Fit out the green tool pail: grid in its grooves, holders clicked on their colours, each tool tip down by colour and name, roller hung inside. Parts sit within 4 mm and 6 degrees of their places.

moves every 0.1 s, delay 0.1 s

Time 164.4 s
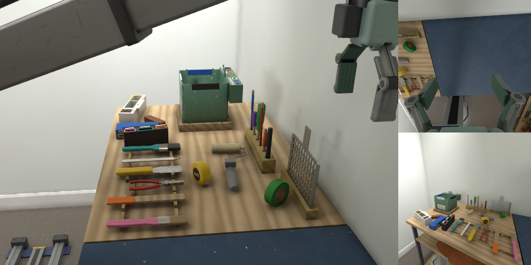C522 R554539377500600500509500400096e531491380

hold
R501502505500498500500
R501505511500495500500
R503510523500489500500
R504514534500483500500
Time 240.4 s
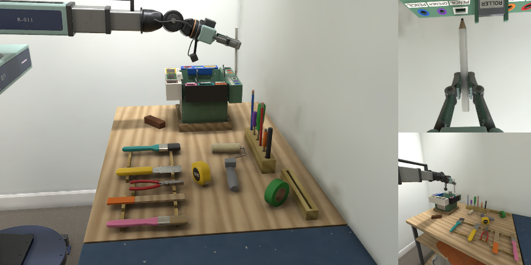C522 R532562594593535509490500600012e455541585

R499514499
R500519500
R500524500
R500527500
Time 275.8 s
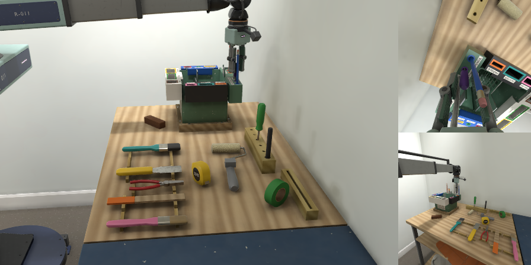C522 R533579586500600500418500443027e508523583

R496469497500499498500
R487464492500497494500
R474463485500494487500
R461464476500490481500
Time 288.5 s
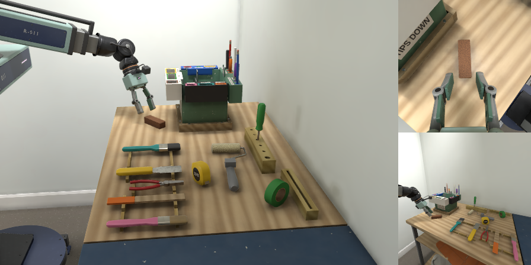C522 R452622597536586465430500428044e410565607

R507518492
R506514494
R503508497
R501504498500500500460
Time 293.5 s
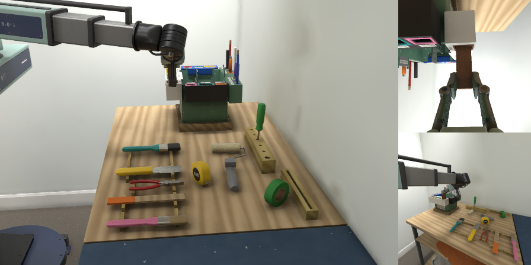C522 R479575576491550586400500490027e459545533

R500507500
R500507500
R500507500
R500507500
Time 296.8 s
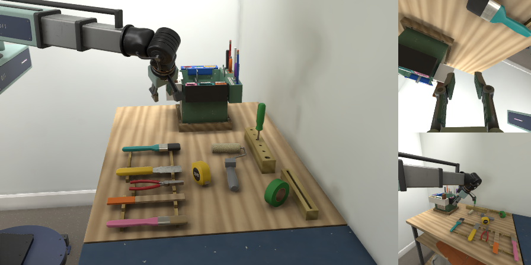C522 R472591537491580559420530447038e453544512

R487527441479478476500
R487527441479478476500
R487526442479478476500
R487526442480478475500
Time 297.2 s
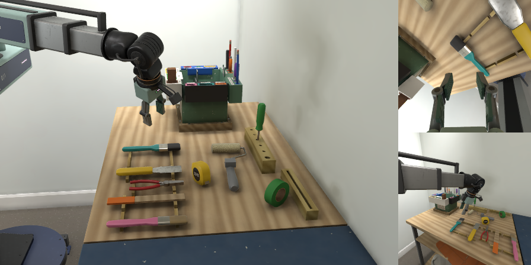C522 R467601516504593536448533421061e441546505

R487526442480478475500
R488526442479478475500
R488525442479478476500
R488524444480479477500
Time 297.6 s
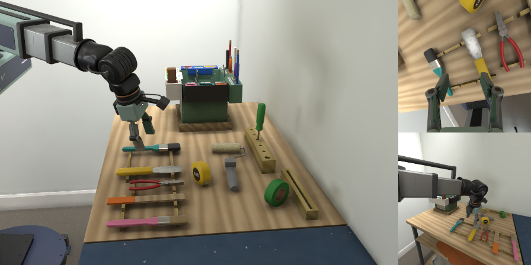C522 R463610495526595518481523404060e425554497

R490522450482481479500
R492519458485485482500
R497517472489490487500
R502515484494494493500
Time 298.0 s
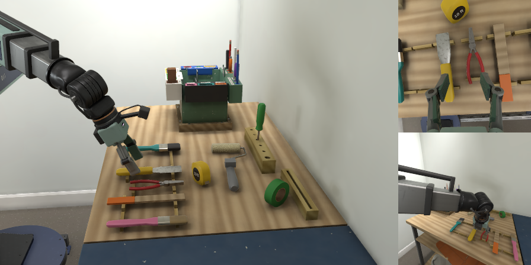C522 R459618478546588507507504400060e414563489

R503511494
R502506498499499499500
R500502500
hold
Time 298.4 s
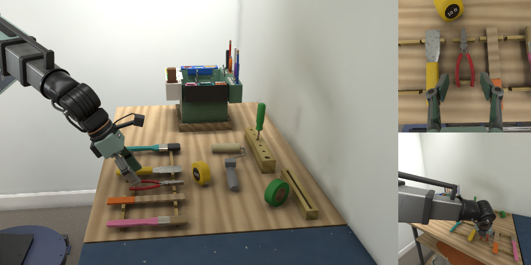C522 R460621475550587506511500401060e413565488

hold
R503504501
R506509501
R510516501
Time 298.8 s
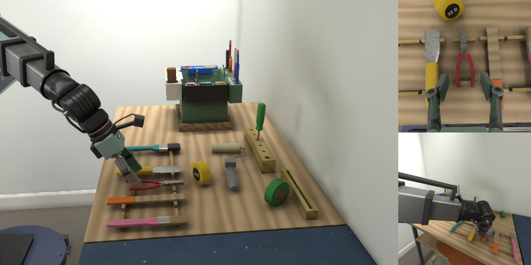C522 R460622476550587505511500401060e413566488

R512519501
R511518501
R508514501
hold
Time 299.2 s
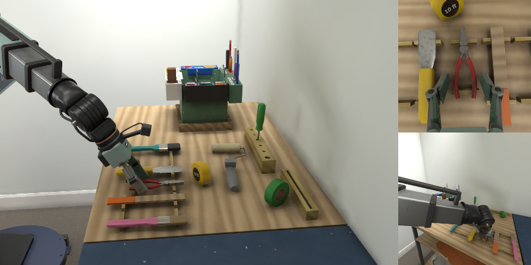C522 R465629476550587505511500401060e418572488

R502503500
hold
R500500500500500500460
R500500500500500500460
R500500500500500500460
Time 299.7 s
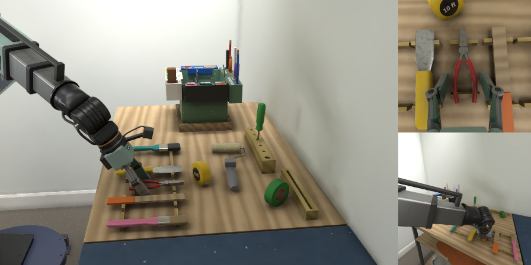C522 R465630476550587505510500401060e418573488

R500500500500500500460
R500500500500500500490
R500500500500500500490
R500496500500500500490
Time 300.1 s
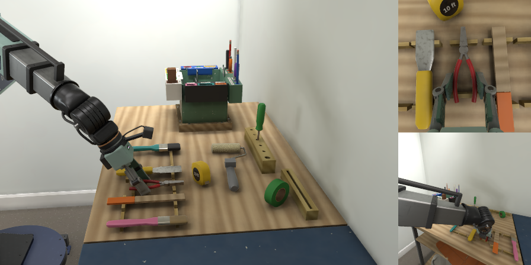C522 R465630476550587505510500401043e418573488

R500490500
R500480500
R500471500
R500465500
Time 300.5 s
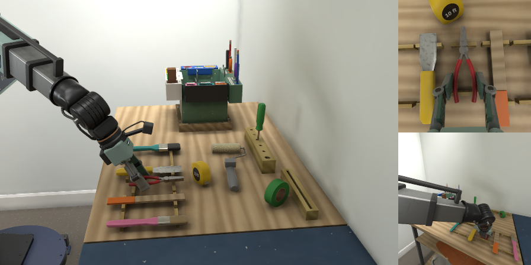C522 R465624476550587505510500401043e418568488

R500463500
R500467500
R500473500
R500482500
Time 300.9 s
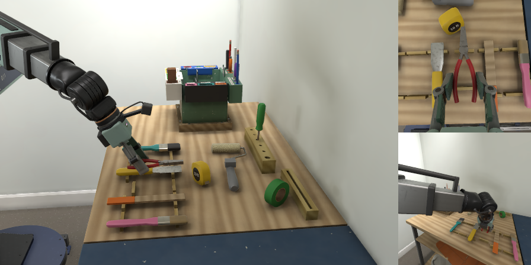C522 R465612476550587505510500401043e418558489

hold
hold
hold
R501496507501502501500
R502491515503504503500
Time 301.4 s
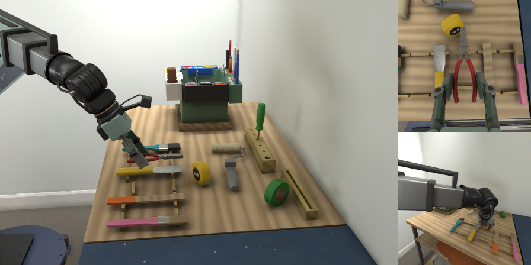C522 R465610476550587505510500401043e418556489

R504484528506506507500
R506478538508508510500
R508472549510511512500
R509467558512513514500
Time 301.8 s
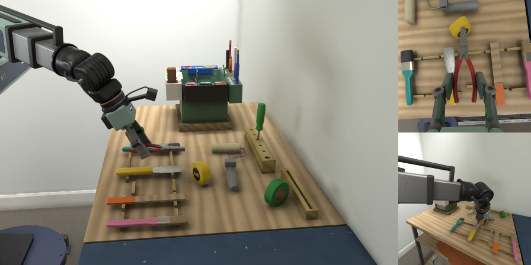C522 R466605484544590507504506400043e421550495

R509464563513514515500
R510463565514515516500
R510462565514515516500
R510462566514515517500
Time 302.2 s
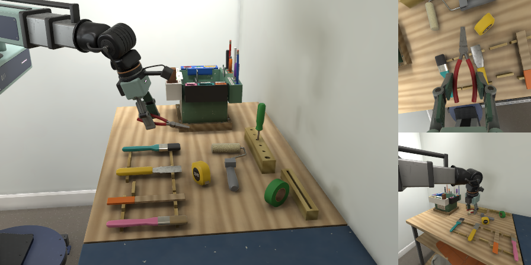C522 R470591509527595516481521404043e434535512

R510463566514515517500
R511464567514515516500
R511465568515515516500
R511468569515515517500
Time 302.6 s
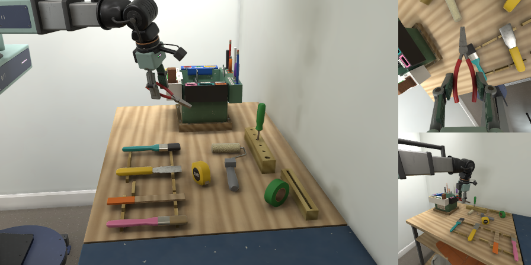C522 R474578532511595528459530414043e445524526

R511471569515516517500
R512475569515516517500
R512478570515516517500
R512482570516516517500
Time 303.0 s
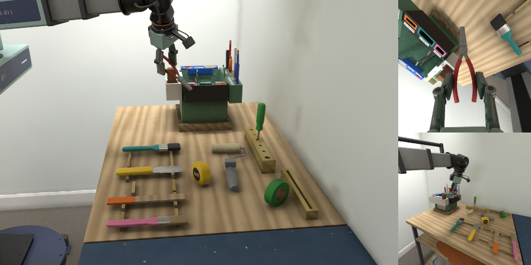C522 R478567557499590543436532430043e455519539

R512486570516516517500
R512489569516516517500
R512491569515516517500
R512491569515516517500
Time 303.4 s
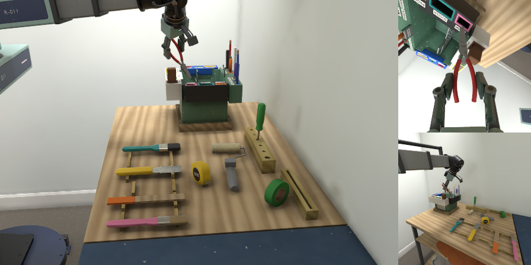C522 R482563582491580560418528450043e463520552

R513492570515516517500
R513492569515516517500
R513492569515516517500
R513492566515516516500
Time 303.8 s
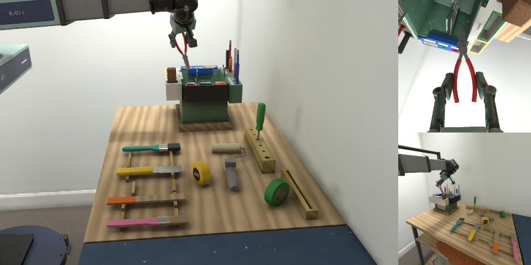C522 R486560607488566574406515471043e468524566

R511496558513514514500
R510501548511512512500
R507508530507508507500
R504513515504504503500
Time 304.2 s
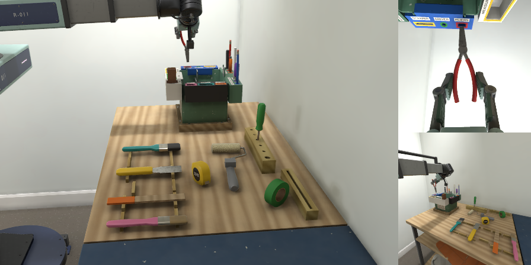C522 R490559627490553584401502488043e470530577

R501512504
hold
hold
hold
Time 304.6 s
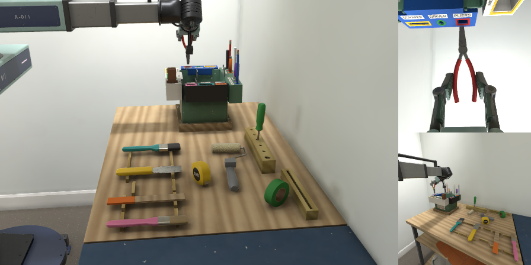C522 R490562629491551586401501490043e470533578

R501505499500500501500
R501510498501501502500
R501515498
R500518499
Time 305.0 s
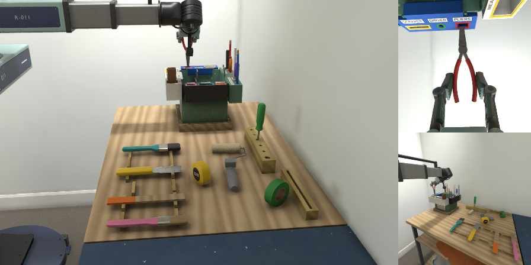C522 R490565628491550586400499490043e470536577

R500523500
R500527500
R500527500
R500522500
